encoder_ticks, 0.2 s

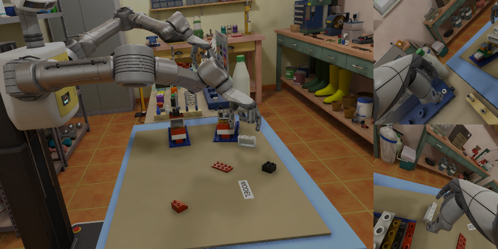R joints 89 43 -96 89 58 -72 103, 785 -158 83, 0 0 -100, 88 -47 -1, 50, tips 11 5 134, 16 96 135, 7 47 80, -11 44 71. L joints 97 77 -92 115 74 -52 55, 684 272 228, 0 0 -100, -98 21 0, 44, tips 14 -21 134, 26 -81 135, 7 -81 135, -11 -44 71. Torso joints 677. Base. Camera 575 -1170 520, 0 93 -37, 99 -4 -9
3057,2534,951,3059,2707,1231,3225,50,11,5,134,16,96,135,7,47,80,-11,44,71,3147,2925,999,3352,2889,1451,2676,44,14,-21,134,26,-81,135,7,-81,135,-11,-44,71,677,0,0,2048

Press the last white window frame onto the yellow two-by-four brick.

3046,2534,947,3044,2698,1238,3232,50,11,5,134,16,96,135,7,47,79,-11,43,70,3147,2926,999,3352,2889,1451,2676,44,13,-20,134,26,-81,135,7,-81,135,-11,-44,71,677,0,0,2048
